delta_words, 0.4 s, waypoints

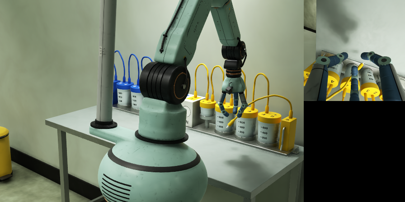R 328 498 1615, 6 100 0, -62 3 78, 38, tips 0 -27 147, 23 14 146, -23 14 147. Base. Camera 676, 0 27 96, 100 0 0

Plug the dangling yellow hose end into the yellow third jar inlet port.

R right 6 down 8 away 17 tipaway 10 ccw 8 tipleft 3t500501499i500500500m500500500 B500500500
